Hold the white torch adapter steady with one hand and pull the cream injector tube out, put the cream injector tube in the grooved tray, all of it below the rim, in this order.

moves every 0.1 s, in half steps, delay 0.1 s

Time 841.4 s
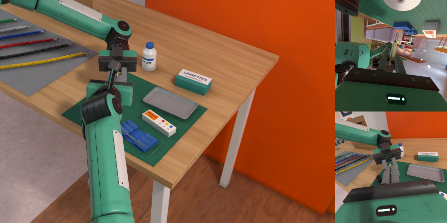C541 R478654463505525597600500494003e489657319 L480661460507525404600500508022e391607502

L498498500
L498498500500500500478
hold
hold
hold
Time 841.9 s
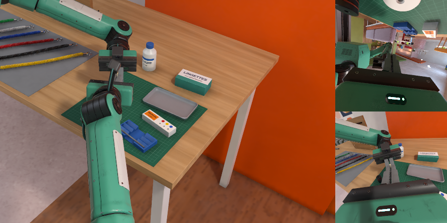C541 R478654463506526597600500494003e489657319 L480661460507525404600500508003e391607502

hold
hold
R498498498500500500519
hold
hold
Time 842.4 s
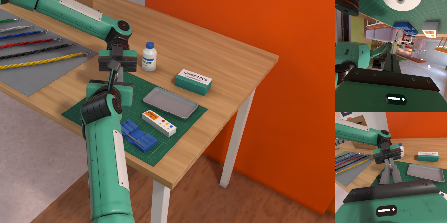C541 R478654463505526597600501494022e489657319 L480661460507525404600500508003e391607502

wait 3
R499496494
R498494488e507494493
R496490469e511498477 L498496500503504496500e506506501
R494482443e516506458 L496496501505510491500
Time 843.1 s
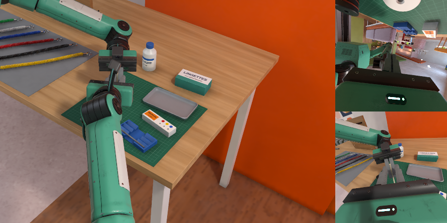C541 R478654461506526597600500494022e491657316 L479661460507525404600500507003e392608502

R493478420500500500518e521510438 L496494501508516485500
R491474404e522508426 L496496501511522479500
R490470398e521506418 L498494500511526475500
R490470396e520502416 L498496500511526475500
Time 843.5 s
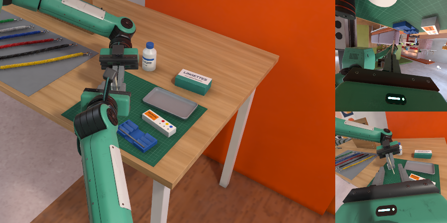C541 R477649443506526596600500494040e495659300 L479661461498531405599487494003e395608503

R490470398e518498416 L498498498511526475500
R490472398e516494415 L501498496511528475500
R492476410e510492425 L501498492511528475500
R493480432e508492445 L503498490511526475500
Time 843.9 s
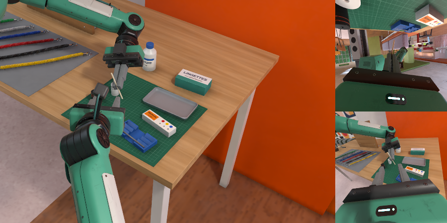C541 R476644424506526596600500494040e498659286 L479661461487540409593472475003e399607503

R494486457e505492464 L503500490512526473500
R497494481e502494486 L503502490512526473500
Re502496498 L506502489513526476500
L508502487513526476500
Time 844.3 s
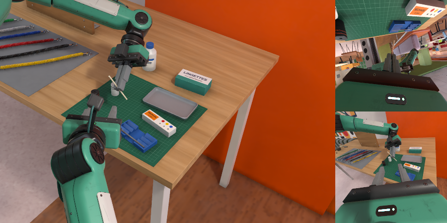C541 R475641414506526596600501494040e499658278 L480661459478552417577458453003e404605503

L508502485511526475500
L508502485511526475500
L510504485512526473500
L510504483512526473500
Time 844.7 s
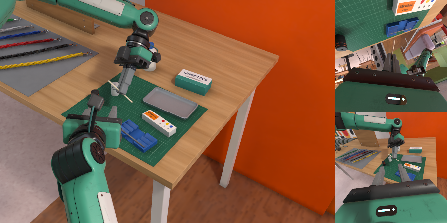C541 R476641414505526596600501494040e499658278 L483663456474564428558450435003e408603503

L510506483511526475500
L510506483511524475500
L511508481512524473500
L511508481512526473500
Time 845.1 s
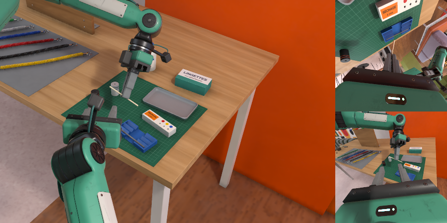C541 R476641414505526596600501494040e499658278 L485664453474575439534448422003e410602503

L512508484511526475500
L512510484511526475500
L512510484511526475500
L512510484512526473500
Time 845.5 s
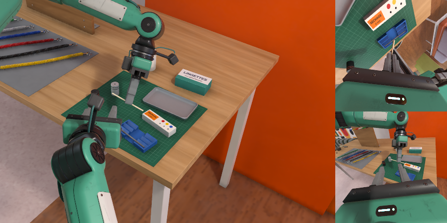C541 R476641414505526596600501494040e499658278 L488667450477583449511450414003e413602503

L512512484514526474500
L510512483513526476500
L512512484511526475500
L512514486512526473500
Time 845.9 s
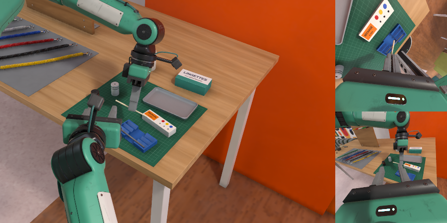C541 R475641414505526596600501494040e499658278 L491670446486592463482460410003e415601503

L510514487512526473500
L510514489511526475500
L509514491511524475500
L509516491511526475500
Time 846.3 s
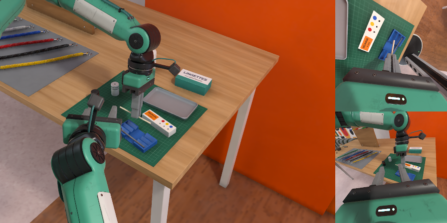C541 R475641414505526596600501494040e499658278 L494673444497596472458474413003e415601503

L507516493512526473500
L507518493512526473500
L505516495511522477500
L503512496509518481500
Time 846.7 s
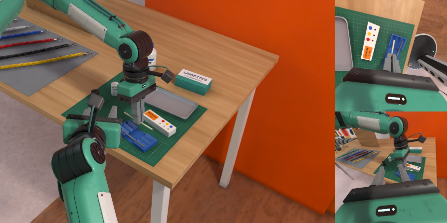C541 R475641414505526596600501494040e499658278 L496678443511597480439491421003e414602503

L500508498506514487500
L500506500503508492500
L500502500503504496500
L498500498502502498500
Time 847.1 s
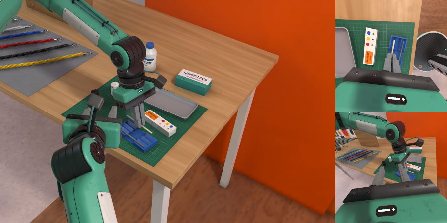C541 R475641414505526596600501494040e499658278 L497680443518597482432499426003e412603503

L498498498
hold
hold
hold
L499512496e508494499
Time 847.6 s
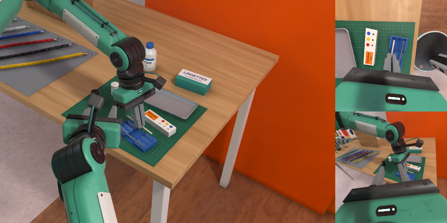C541 R476641414505526596600501494040e499658278 L497680443518597483432500427003e412603503

L501524496e515494496
L501526496e514496498
L499518496
L498512498
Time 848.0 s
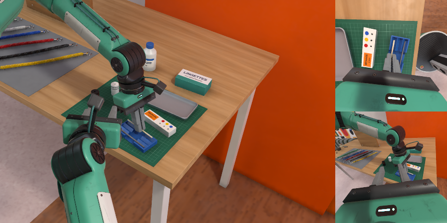C541 R476642414505526596600501494040e499658278 L497684443518597483432500427003e415602503

L498506498
L498502498
hold
hold
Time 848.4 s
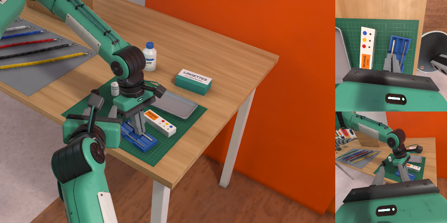C541 R475641414505526596600501494040e499658278 L497686442518597483432500427003e416603503

hold
L498498500500500500511
hold
hold
L498498498
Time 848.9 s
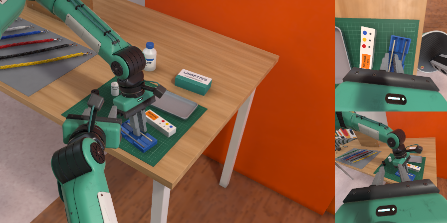C541 R475641414505526596600501494040e499658278 L497686443518597483432500427014e415603503

hold
L498496498
L498492498
L498488498
L498476498
L498456498
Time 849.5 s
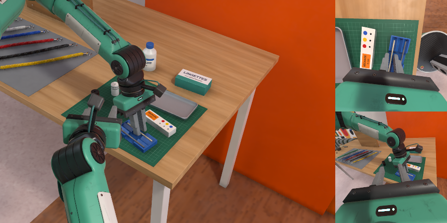C541 R476641414505526596600501494040e499658278 L497685442518597483432500427014e414603503

L498432498500500500516
L498412498
L500406498500500500524
L500410498
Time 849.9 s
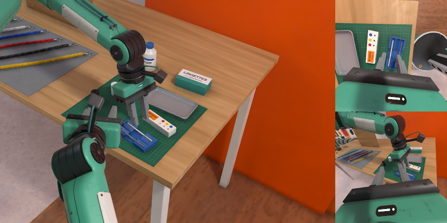C541 R475641414505526596600501494040e499658278 L497672443518597483432500427030e411602503

L498428498
L498450498
L498472498
hold
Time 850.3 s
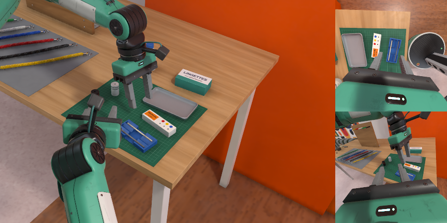C541 R476641414505526596600501494040e499658278 L497656443518597483432500427050e409601503

hold
hold
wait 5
L500498500
hold
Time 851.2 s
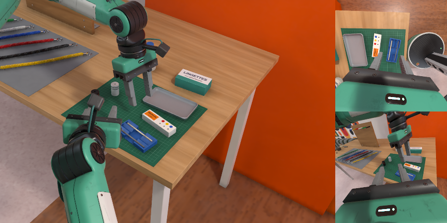C541 R475641414505526596600501494040e499658278 L497656443518597483432500427050e409601503

L498498498
hold
hold
hold
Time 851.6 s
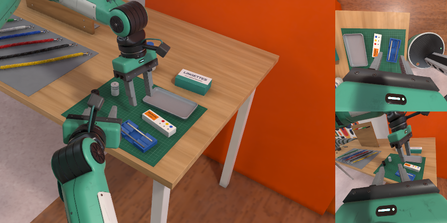C541 R476641414505526596600501494040e499658278 L497656443518597483432500427050e410601503

hold
hold
hold
hold
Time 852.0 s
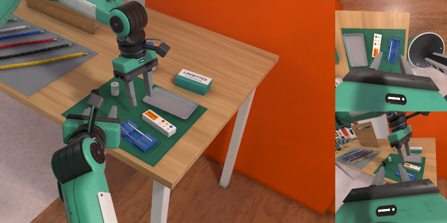C541 R476641414505526596600501494040e499658278 L497656443518597483432500427050e410601503

done
